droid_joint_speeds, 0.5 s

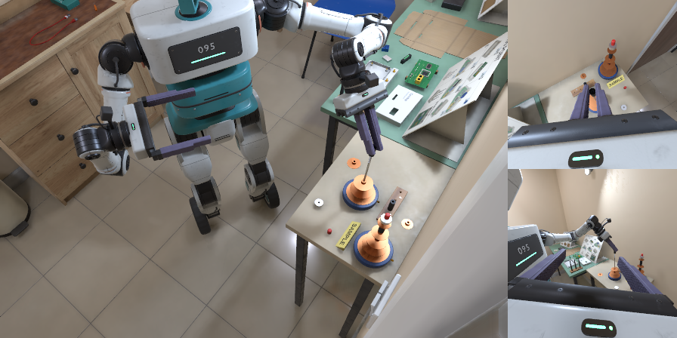R joints 29 23 9 123 -69 88 -14, 368 -91 396, 3 100 -7, 97 -5 -24, 128. L joints 65 60 -47 118 -123 94 54, 539 319 252, 58 9 -81, 16 -99 0, 15. Torso joints 392. Base. Camera 1034 -142 1074, -56 14 -82, 36 93 -8

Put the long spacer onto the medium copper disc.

[0.00, 0.00, 0.00, 0.00, 0.00, 0.00, 0.00, 0.00, -0.03, 0.02, -0.04, 0.01, -0.03, -0.06, 0.02, 1.00, 0.001, 0.000, 0.000, 0.000]
